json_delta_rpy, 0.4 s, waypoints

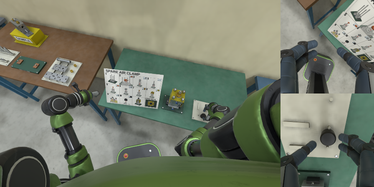R 297 -548 55, 0 0 -100, -95 30 0, 45, tips 0 -31 146, 12 31 147, -12 31 147. L 442 202 342, 40 -2 -92, 29 -95 14, 39, tips 0 29 146, 12 -27 146, -12 -28 146. Base. Camera 94 -12 1001, 44 -8 -89, -19 -98 0

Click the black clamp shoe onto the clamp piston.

{"right": {"position": {"x": -2.0, "y": 0.4, "z": -26.0}, "rotation": {"roll": -0.1, "pitch": 0.0, "yaw": 0.0}, "grip": 0.36, "thumb": {"thumb_x": 0.0, "thumb_y": -0.2, "thumb_z": 0.0}, "index": {"index_x": 0.0, "index_y": -0.6, "index_z": -0.3}, "middle": {"middle_x": 0.0, "middle_y": -0.4, "middle_z": 0.1}}, "left": {"position": {"x": 0.7, "y": 0.5, "z": -0.8}, "grip": 0.32, "thumb": {"thumb_x": 0.0, "thumb_y": 0.1, "thumb_z": 0.0}, "index": {"index_x": 0.0, "index_y": 0.1, "index_z": -0.1}, "middle": {"middle_x": 0.0, "middle_y": -0.7, "middle_z": 0.3}}, "base": {"forward": 0.2, "left": -0.2, "turn_left": 0.0}}
